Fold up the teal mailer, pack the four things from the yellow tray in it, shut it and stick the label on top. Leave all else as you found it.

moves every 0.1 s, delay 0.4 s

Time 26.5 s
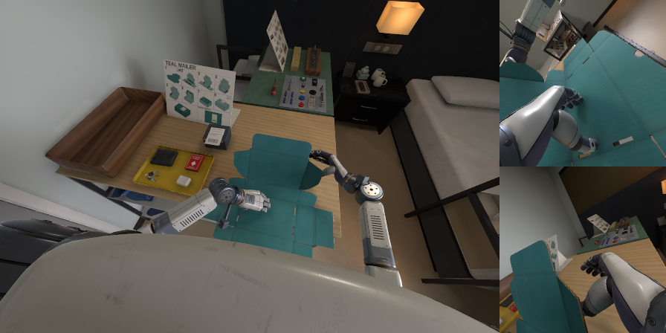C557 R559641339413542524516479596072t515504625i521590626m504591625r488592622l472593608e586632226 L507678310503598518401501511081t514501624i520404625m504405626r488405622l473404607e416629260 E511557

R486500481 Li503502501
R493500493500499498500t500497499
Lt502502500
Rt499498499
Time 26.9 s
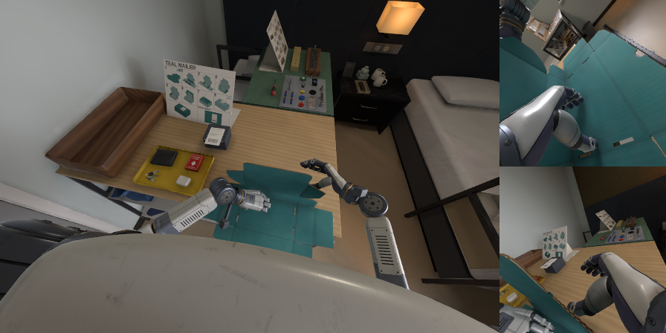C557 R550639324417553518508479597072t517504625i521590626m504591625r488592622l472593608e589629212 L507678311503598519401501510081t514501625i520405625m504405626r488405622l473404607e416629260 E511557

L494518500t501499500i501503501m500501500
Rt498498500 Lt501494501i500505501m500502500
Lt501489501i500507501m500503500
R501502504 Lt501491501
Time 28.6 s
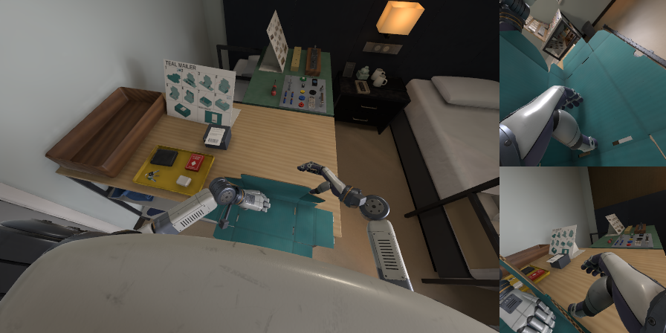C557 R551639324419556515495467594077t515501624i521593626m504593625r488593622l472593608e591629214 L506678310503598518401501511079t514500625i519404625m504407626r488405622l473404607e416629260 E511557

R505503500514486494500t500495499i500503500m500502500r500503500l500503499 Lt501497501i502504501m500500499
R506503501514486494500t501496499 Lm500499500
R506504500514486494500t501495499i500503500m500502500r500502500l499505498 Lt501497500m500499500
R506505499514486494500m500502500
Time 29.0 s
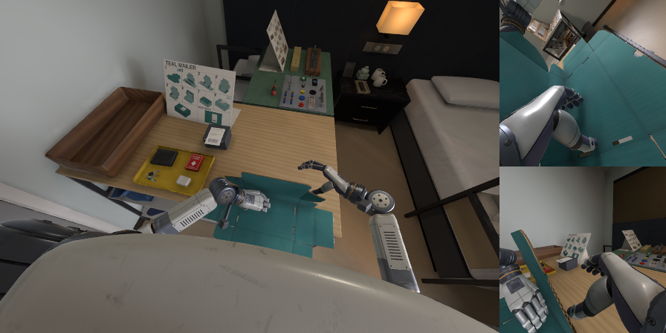C557 R553639323421560512476450583084t514496624i521595626m504596625r488596622l473595607e593629219 L506678310503598518401501511079t514499625i519404625m504407626r488405622l473404607e416629260 E511557

R506505498514486494500t502495500i500502500m500503500r500502500l500503499 Lt501494500i501506500m500501500
R506506498514486494500r500502500 Lt501495501i501505501
R507506498515486494500t502497500i500502500m500503500r500503500l500502499 Lt501497501i501504501
R507507498514486494500 Lt501498501
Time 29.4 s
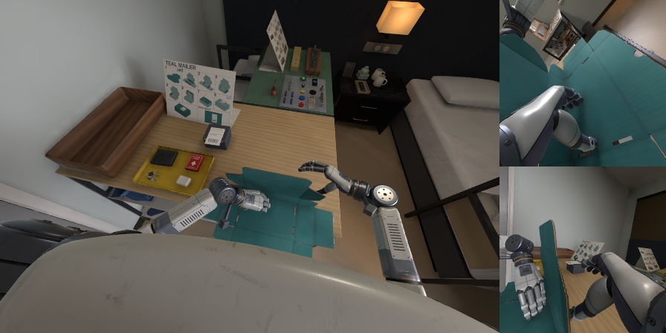C557 R556640322423564510457438566090t514493624i521599626m504598625r488598622l472598606e595628224 L506678310503598518401501511080t514499625i520404625m504406625r488405622l473404607e416629260 E511557

R507507497514486494500t502497499i500502500m500503500r500503500l500503498 Lt501499500m500499500
R508507497514486494500l500502499 Li502503500
R507508496512488495500t500501500i500501500m500502500r500502500l500502499
R505511494504494498500t499502501 Lt501499500
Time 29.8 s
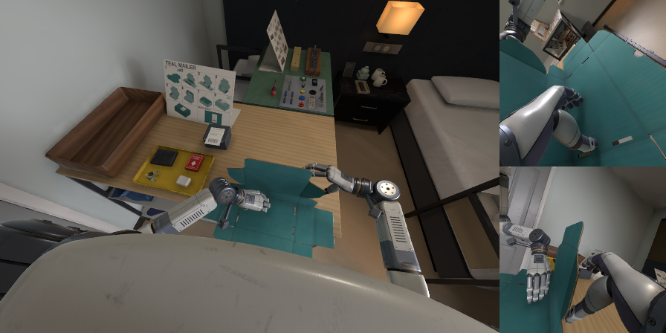C557 R559643320427568509440431541096t515489623i521602626m504601625r487601622l472600605e597627229 L506678310503598518401501511079t514499625i519404625m504407625r488405622l473404607e416629260 E511557

R501515491496501501500 Lt501500500
R498521491493505503500
R497525493494505503500t500501500m500499500r500499500
R498531497498503502500i500499500
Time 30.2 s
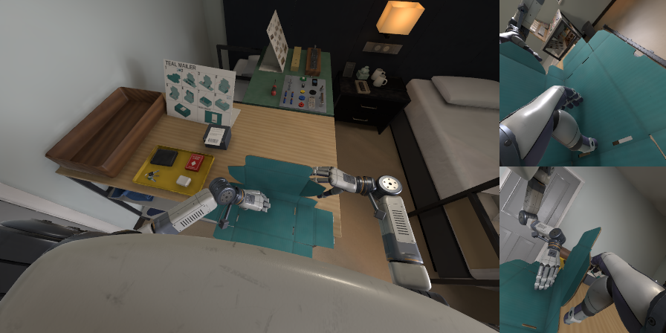C557 R561645318429570509433430524096t516489623i521603625m504603625r487604622l472602604e599626233 L506678310503598518401501511080t514500624i519403625m504406625r488405622l473404607e416629260 E511557

R499530501503501501500t500502501i500498501m500498500r500498500l500499501 Li502502501
R498522502510498499500i500497501m500499500r500499500
R498511503515496497500t500502501m500498500r500498500l500498501
R499504503518494496500i501496500
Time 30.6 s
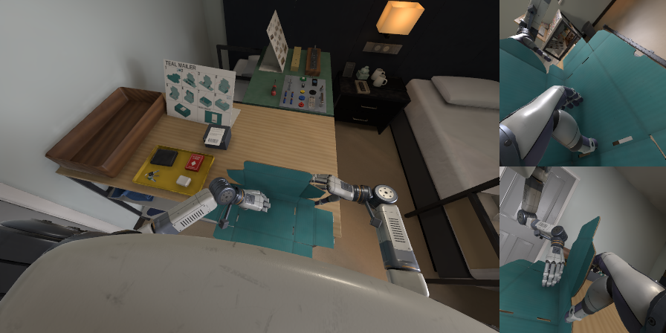C557 R560653314427568508437429533096t515491624i521604625m504603625r487603622l472602603e596628229 L506678311503598518401501511080t514500624i519403625m504406625r488405622l473404607e416629260 E511557

R499501504519494496500t500502501i501498501m500499500r500498500
R498500505519493497500t499514502i501494501m500497500
R498500507519492498500t500525503i500489503m500494501l500499501
R498500510519491499500t500532501i500484503m500492500r500499500
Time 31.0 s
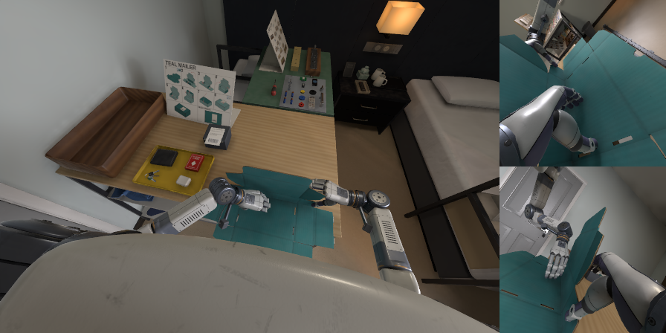C557 R560659315428567518434426515093t516493625i520601625m504601625r488601622l472600604e594629230 L506678311503598518401501511080t514500624i520403625m504406625r488405622l473404607e416629260 E511557

R498500512516492499500t499525500
R495500515510495500500t498505500i501499500m500499500r500501500l500501500
R492500517t497479499i501512498m500508500r500504500l500504498 Lt501500501
R490500519t497468497i502517497m500511500r500505500l500505497
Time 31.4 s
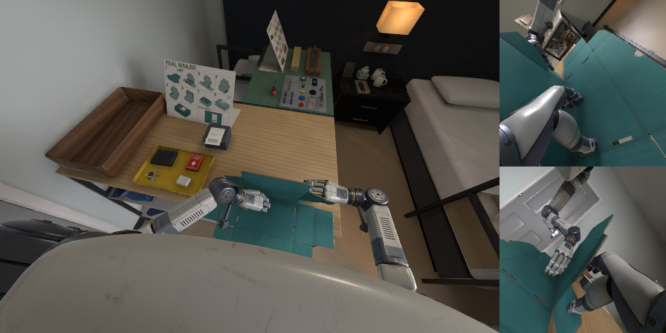C557 R559658317428564527432427493066t518512627i519592628m504595626r488600622l472599605e593629234 L506678311503598518401501511080t514500624i520403625m504406625r488405622l473404607e416629260 E511557

R488501521t498469495i502516496
R484504522t498478494i502512497
R480505521t498487495i501508497l499502499
R479505517m500501500
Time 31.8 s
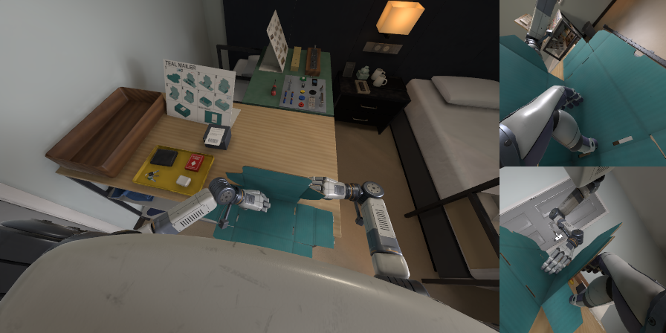C557 R557658322426561529433428483079t517504627i520596627m504600626r488603622l472602604e592629240 L506678311503598518401501511080t514500624i520404625m504406625r488405622l473404607e416629260 E511557

R482503512t499503501i501500500m500499500r500495500l499499501
R488503508t499513504i500497501m500498500
R502502504t500514505i500497501
R525501499t500513504i499495501m500496500r500496500l500497502
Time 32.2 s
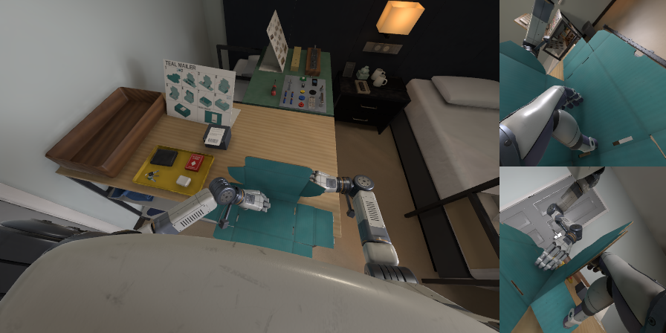C557 R550659329426561529433427484096t515481620i521605624m504604625r488604622l472602604e588629246 L506678310503598518401501511080t514500625i520404625m504406625r488405622l473404607e416629260 E511557

R546501495t500506502i500498501r500496500
R557502493t500497499i500504499m500502500r500505500l500504498
R551502494t500494498m500504500r500507500
R531501498r500507500
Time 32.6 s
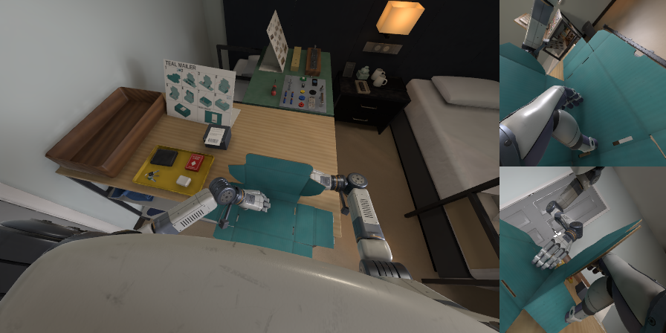C557 R551659329426561529433428483092t515494625i521600626m504601625r488599622l472599605e588629247 L507678310502598518401500511080t514500625i520403625m504406625r488405622l473404607e416629260 E511557

R512501501
Rm500501500
hold
hold
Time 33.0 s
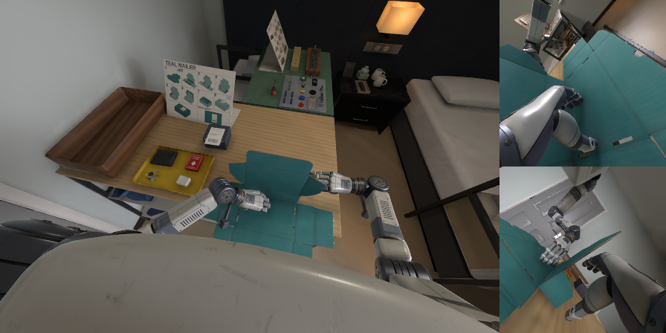C557 R569659327426561529433427483096t515491624i521603625m504603625r488604622l472603603e596625249 L506678311503598518401501511080t514500625i520404625m504406625r488405622l473404607e416629260 E511557

hold
R520502493t500502501i500498501m500498500r500498500l500498501
R539503483t500504501i500496500m500496500r500496500l500497502
R552504473499503500500m500496500r500496500
R544504468498505501500t500508501i500499500m500499500r500495500l500497502
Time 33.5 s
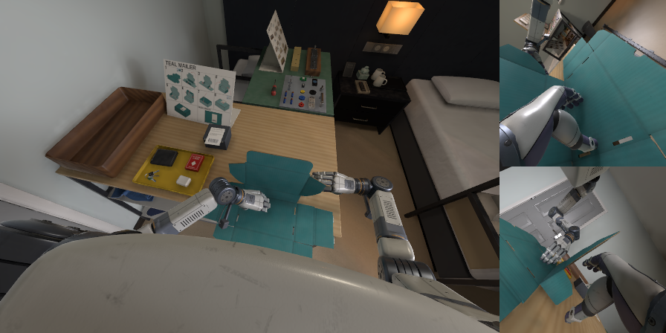C557 R570659326427561529433428483096t515490623i521604625m504604625r488605622l472603603e596625249 L506678310503598518401501511080t514500625i520404625m504406625r488405622l473404607e416629260 E511557

R522502460496508501500t500521502i500493502m500496500r500496500e510502450
R497499454494511502500t500504500i500494500m500495500r500496500l500496502e498507430
R478498451493513502500t500500499i500496500r500496500
R471496451494514503500t500495499m500495500r500496500
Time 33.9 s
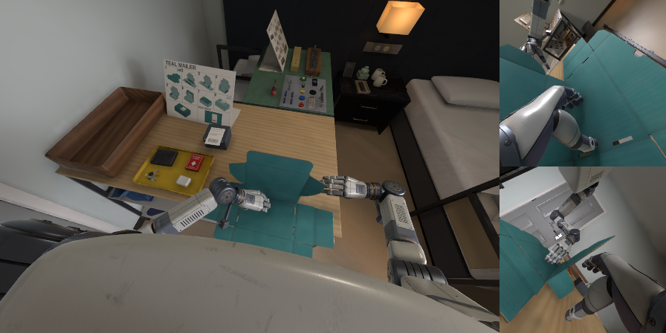C557 R583660319427561530433427485091t515494624i521599625m504600625r488601622l472600605e603623243 L506678310502598518401500511080t514500625i520404625m504406625r488405622l473404607e416629260 E511557

R468497453494514503500i500501500m500499500r500496500l501497501
R466498454494514503500t500509501i500495501m500497500r500495500l501496501
R463500458494514503500t500502500i500497500m500496500l500497501
R459503461494514503500t500501499i500493499m500495500r500495500l500496501
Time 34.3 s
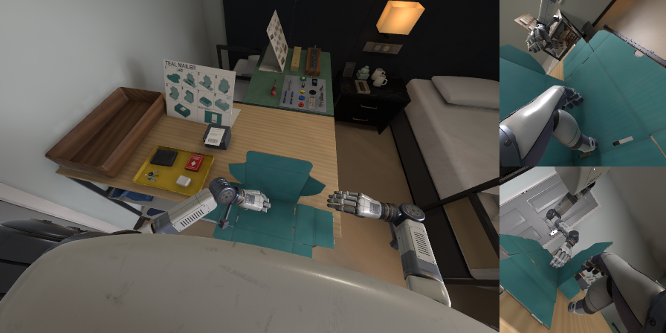C557 R581659299431562537433425502079t515501625i521594626m504595625r488595622l472596607e600625216 L506678311503598518401501511080t514500625i520404625m504406625r488405622l473404607e416629260 E511557

R455507465493514504500t500499499i500500499m500495500r500496500l500497501
R453509468494514503500t500501499i500498499m500495500r500495500l500495501
R451510470494514503500t500504500i500495500m500495500r500496500e456477455
R451510470494514503500t500505500i500495500m500495500r500495500l500495500e470469455
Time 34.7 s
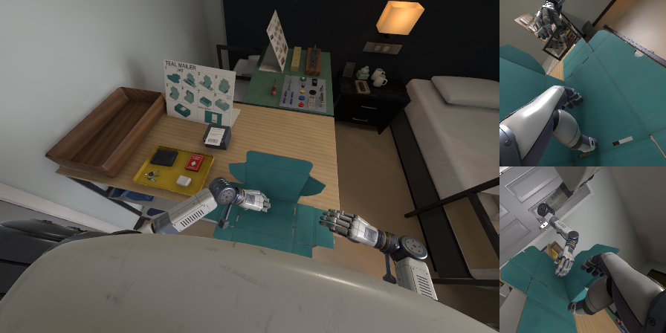C557 R568659282437563545438424520070t515505625i521590626m504591625r488590622l472591608e585623189 L506678311503598518401501511080t514500625i520404625m504406625r488405622l473404607e416629260 E511557

R452510471494514503500t500505500i500494500m500495500l500497500e484465459
R452513472494513503500t500505500i500495500m500495500r500495500l500495500e488466465
R455522480495510502500t500505500i500495500m500495500l500497500e493480481
R458533489497506501500t500504500i500495500m500495500r500495500l500496500e494498498
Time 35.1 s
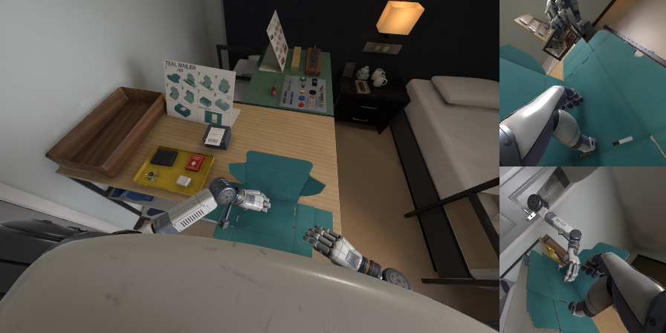C557 R553662271443565550445424535064t515507624i521586625m504586625r488585622l472587609e569614171 L507678311502598518401500511080t514500625i520404625m504406625r488405622l473404607e416629260 E511557

R466541503t500504500i500496500e499516514
R473541513i500498500m500499500e501524523
R480530522t501513498i500493499m500496499e502524524
R484515526t500504500i500498500m500498500e504519520
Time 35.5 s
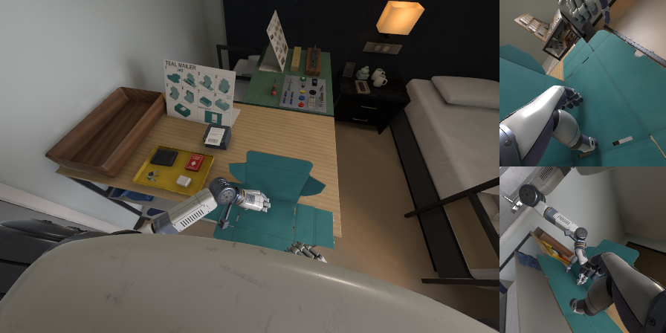C557 R536668261449567554454425548052t515513624i521580625m504580626r488580622l472581609e566606163 L507678311502598519401500511080t514500625i520404625m504406625r488405622l473404607e416629260 E511557

R486505526t501512498i500493499m500496499e509514516
R489502521t499495501i500503501m500502501e508510513
R494502513m500502500
R498501507
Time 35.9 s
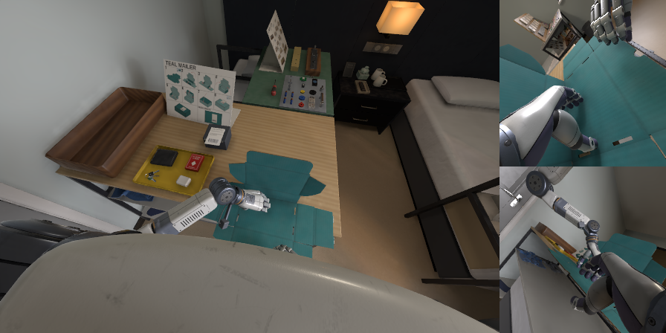C557 R525681265449567555454425549040t516520624i521574625m504576625r488577622l472580609e566614171 L506678310503598518401501511080t514500625i520404625m504406625r488405622l473404607e416629260 E511557

hold
hold
hold
hold
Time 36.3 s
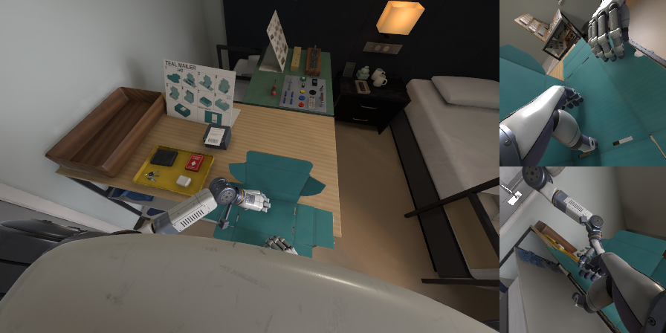C557 R522682271449567554454426549042t515519624i521576626m504576625r488577622l472580609e568617174 L506678310503598518401501511080t514500625i520404625m504406625r488405622l473404607e416629260 E511557

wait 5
R500487503498498500500
R500474505496496500500
R501465510494493500500
R503466518492491501500e554497513
R505469526490489501500
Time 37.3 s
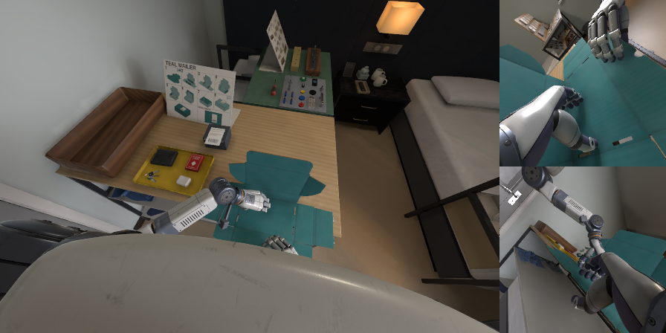C557 R522682271449567554454426549044t515517624i521576626m504577625r488577622l472580609e568617174 L506678311503598518401501511080t514500625i520404625m504406625r488405622l473404607e416629260 E511557

R506473532489488501500t498504500
R507479537488487500500
R508485540488488500500t497505499
R509494541489492502500
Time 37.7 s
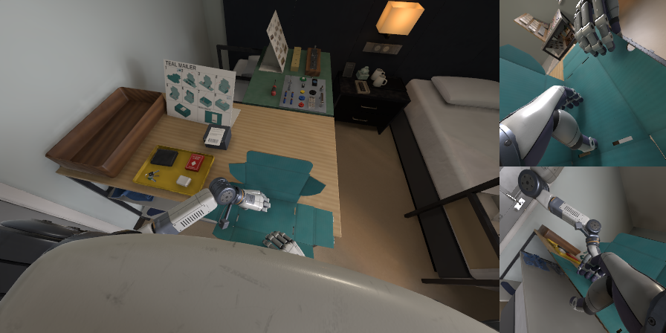C557 R522670274444571544450429550048t517514625i521576626m504577625r488577622l472580609e586615178 L507678311502598519401500511080t514500625i519403625m504406625r488405622l473404607e416629260 E511557

R510500542490497504500t496506499
R509506536493501504500t494507499
R508508528496502503500t493508499
R505510519498501502500
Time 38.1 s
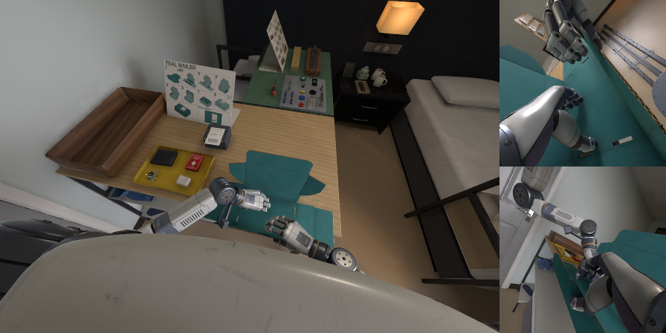C557 R524663285439575524442437552048t518514625i521576626m504577625r488577622l472580609e605617198 L506678311502598519401500511080t514500625i519404625m504406625r488405622l473404607e416629260 E511557

R504509515t492507499
Rt492504499
hold
Rt491502500
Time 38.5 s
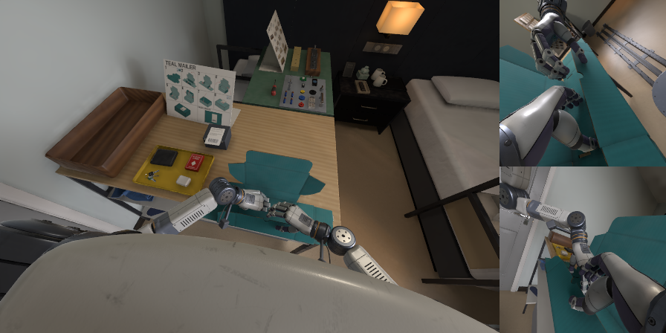C557 R526664295435574517446439557044t518517624i521576626m504577625r488577622l472580609e604620206 L506678311502598519401500510080t514500625i519404625m504406625r488405622l473404607e416629260 E511557

Rt490502500
Rt489501500
R500503506501501498500
R499498502499505493500t488500499e516489501
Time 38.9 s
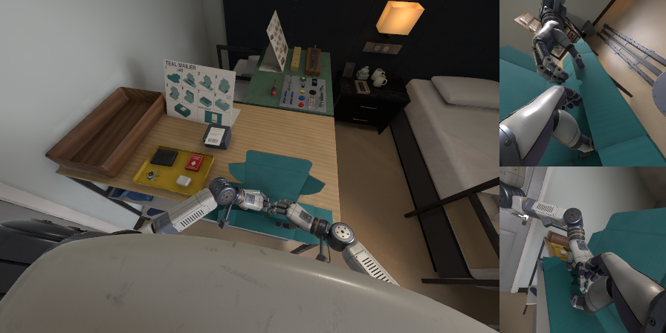C557 R527665297434573516446439558042t518519624i521576626m504577625r488577622l472580609e604621208 L506678311502598519401500510080t514500625i519404625m504406625r488405622l473404607e416629260 E511557

R499491497497508487500e534477506
R499485491495507486500t489499499e539472508
R497482485493504489500t494498499e523480499
R496483481491501491500t497498499e501493484
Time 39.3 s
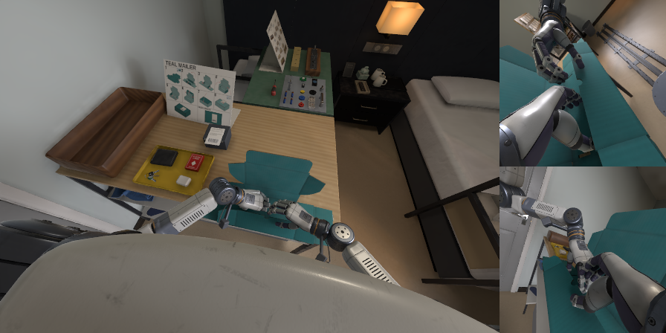C557 R527665296437575517445441559042t516519625i521576626m504577625r488577622l472580609e606620207 L506678311502598519401500510080t514500625i519404625m504406625r488405622l473404607e416629260 E511557

R497486480490501491500t500498499e489501477
R500489483491500491500t502499500e488503479
R501494491494500494500t503499500e493501488
R501498498t504499501
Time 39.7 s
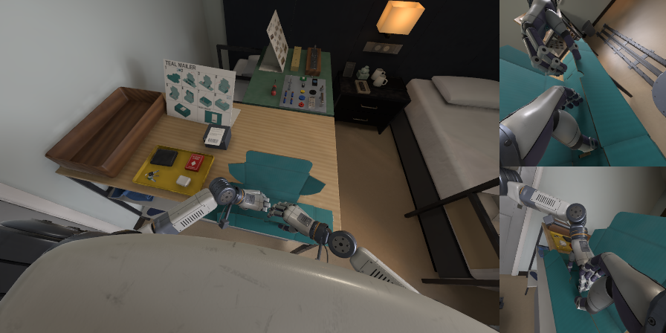C557 R526659289452587513440457568044t508518624i521576626m504577625r488577622l472580609e615612206 L506678311502598519401500511080t514500625i519404625m504406625r488405622l473404607e416629260 E511557

Rt505500501
hold
Rt503501500
hold
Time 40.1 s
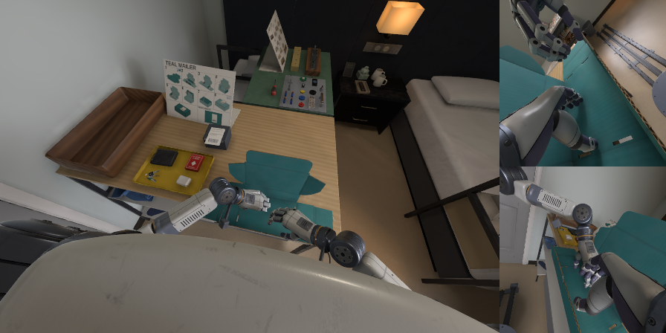C557 R527656284458590507438466571045t511516624i521576626m504577625r488577622l472580609e612613201 L506678311502598519401500510080t514500625i519404625m504406625r488405622l473404607e416629260 E511557

R500501502499501500500t501497500i500503500m500503500r500503500l500503500
R498502502497505496500
R497502502494510492500t500494500i500505499m500505500r500506500l500505500
R497503502492514489500i500504500m500504500
R498503503492515488500t500495500i500505500m500505500r500505500l500504500
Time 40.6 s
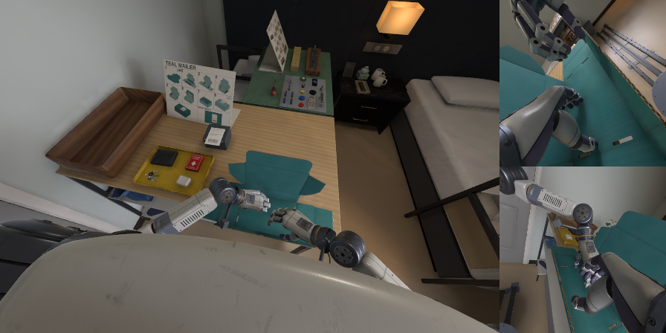C557 R527656284458590507438466571045t515517624i521577626m504577625r488577622l472580609e612613201 L506678311502598519401500510080t514500625i519404625m504406625r488405622l473404607e416629260 E511557

R499503503492515487500t500495500i500505500m500505500r500504500l500504500
R500503503492515487500t500495500i500505500m500505500r500505500l500504500
R500503501491515488500t500495500i500505500m500505500r500505500l500504499
R500503501491515488500t500495500i500505500m500505500r500505500l500503499
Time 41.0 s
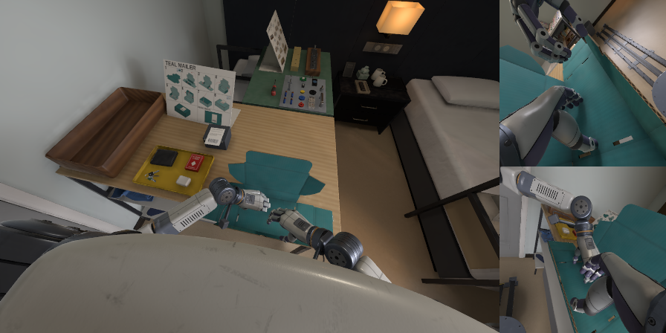C557 R526657284468594505445477580055t515512624i521582625m504582625r488583622l472585609e598619194 L506678311502598519401500510080t514500625i519404625m504406625r488405622l473404607e416629260 E511557

R500502501492514488500t500495500i500505500m500505500r500505500l500504499
R500503501492514487500t500495500i500505500m500505500r500505500l500505498
R500503500492514488500t500494500i500505500m500505500r500505500l500505498e466509507
R500505500492514488500t500494500i500505500m500505500r500505500l500504498e479509512
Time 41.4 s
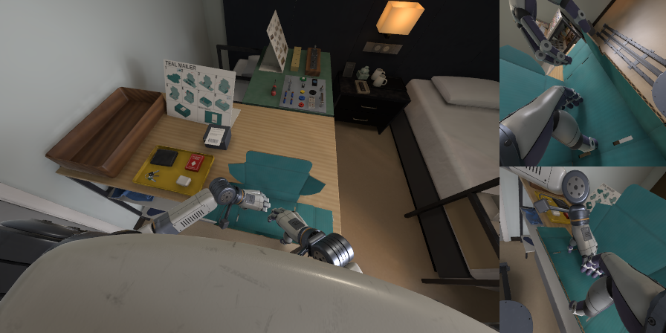C557 R527658283485599499462496592068t515505624i521589626m504589625r488589622l472590608e579625190 L506678311502598519401500510080t514500625i519404625m504406625r488405622l473404607e416629260 E511557

R501513502494510491500t500494500i500505500m500505500r500505500l500503499e499507514
R500525504496506495500t500495500i500505500m500505500r500505500l500503499e511504513
R500534506498502498500t500495500i500505500m500505500r500505500l500504498e515502508
R500536507t501495499i500505499m500506500r500506500l500505498
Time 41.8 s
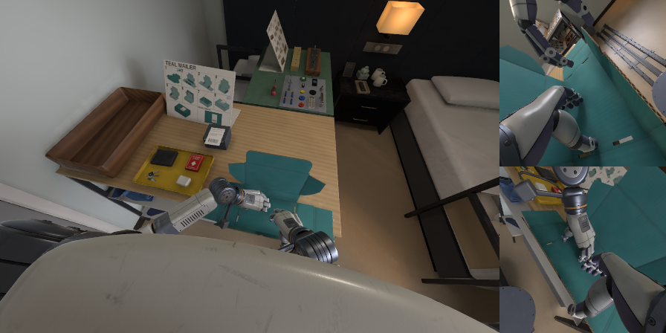C557 R528659282500600490480510598081t515498624i521595626m504595625r488595622l472596606e567628191 L507678311502598519401500510080t514500625i519404625m504406625r488405622l473404607e416629260 E511557

R500526512497500500500t501494499i500505499m500507500r500507500l500505497
R501513518494500499500i500503499
R503503523491500499500e499513537
R504501523489500499500e507512544
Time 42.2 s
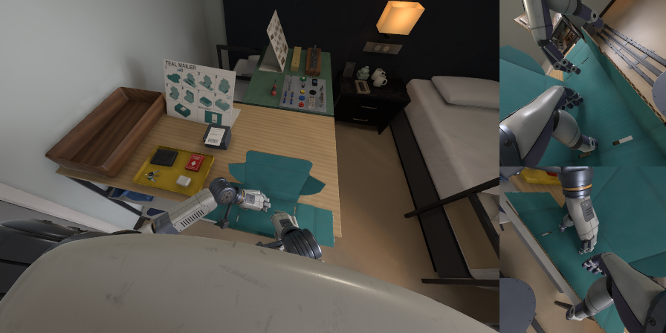C557 R528670283504599487486514598095t515492624i521603625m504601625r488602622l472600605e570629195 L506678311502598519401500510080t514500625i519404625m504406625r488405622l473404607e416629260 E511557

R503503517489500499500e510509539
R501507510490499499500t500502501e508505530
R499510503490499498500e507503523
R498511500490500498500t500503501e504502518
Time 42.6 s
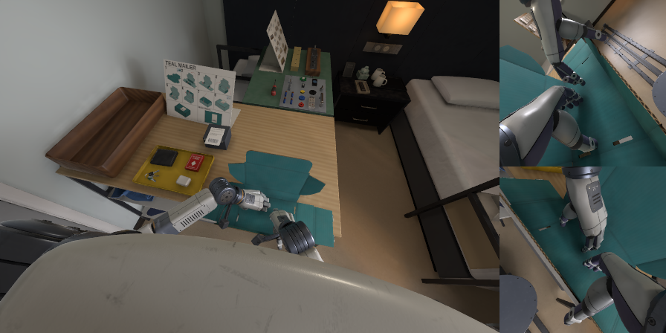C557 R529673289505598479486522597096t515486622i521605624m504606625r487607622l472604602e570633207 L507678311502598519401500510080t514500625i519404625m504406625r488405622l473404607e416629260 E511557

R498513497491500499500t500504501
R499513496492500499500
Rt500503501
Rt502502501m502502503
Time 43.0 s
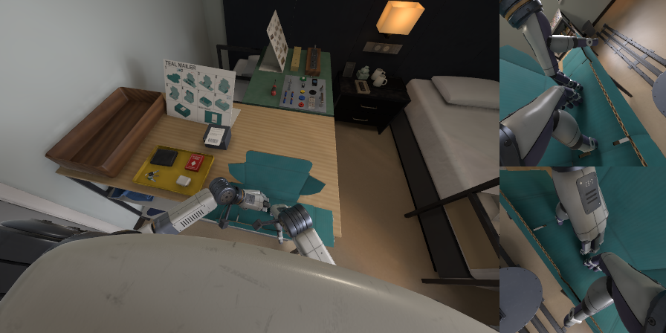C557 R529673292507595468486532594096t515486622i521605624m504606624r487607622l472604602e573634217 L506678311502598519401500510080t514500625i519404625m504406625r488405622l473404607e416629260 E511557

hold
Rt500501500m503502503
Rm503503503
R500514496m503503503 L496513500499501501500
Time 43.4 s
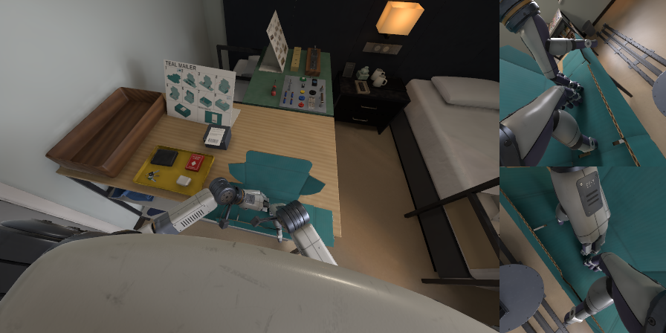C557 R529674292508594466487534593096t515489623i521606624m503605623r487607622l472604602e573635218 L507678311502598519401500510080t514500625i519404625m504406625r488405622l473404607e416629260 E511557

Rt499500500m503503503 L499505500500500501500
R500514495m503504503 L495496503500500500500t501501500i502502501m500499500
Rt499500500 L487486506t501502500
Rm503507502 L474478513498498498500
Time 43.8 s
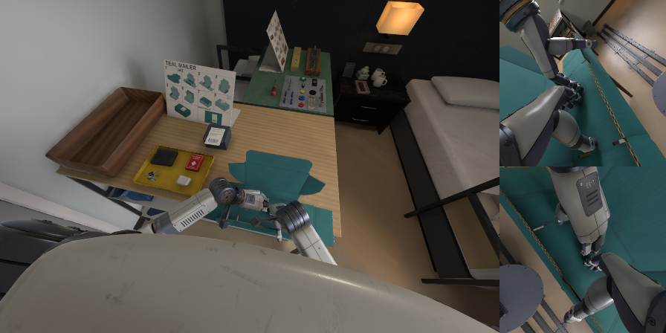C557 R529673292508594467487534593096t516489623i521606624m503605624r487607622l472604602e573635218 L506678311502598519401500510080t514500625i519403625m504406625r488405622l473404607e416629260 E511557

Rm503508502 L461477518495494496500e469484501
Rt499501500m503509501 L451481521492491494500t500499500m500501500r500501500e464480497
Rm503509501 L445484521490490493500t501492501i500503500m500503500
Rt499502500m503510500 L444486520490490492500t500498500i501500500m500501500l500501500
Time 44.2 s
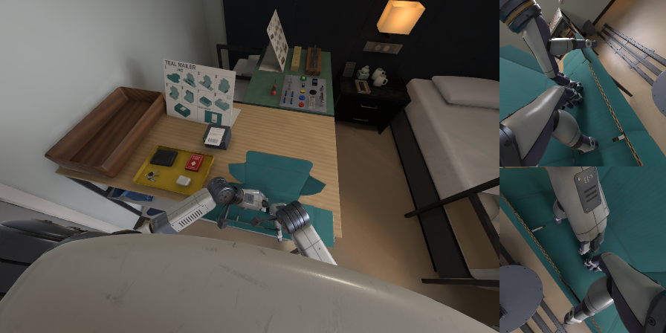C557 R529673292508594467487533593096t515488623i521606624m504603626r487607622l472604602e573635217 L502673312503598519400501509081t515501625i521405626m504405625r488405622l473404607e412627260 E511557

L443490518490490493500t500489501i500505501m500504500
Rt500502500m504511500 L443493516491490493500t500502500i500499500m500501500r500501500
Rm504511499 L442495517490489493500t500495500i500504500m500503500e475478489
Rt500502500m504512499 L453501525490489493500t500505499i500497499m500500499r500502500l499498499
